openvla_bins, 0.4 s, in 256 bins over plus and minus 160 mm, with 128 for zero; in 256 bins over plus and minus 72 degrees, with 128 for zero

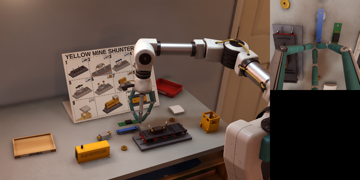R 21 122 1477, -5 87 49, 4 -48 87, 7, tips 0 -10 199, 8 5 199, -8 5 199. Camera 878, 5 -87 -48

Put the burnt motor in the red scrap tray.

167 123 88 130 99 113 64 128 122 128 133 131 128 124 131 128
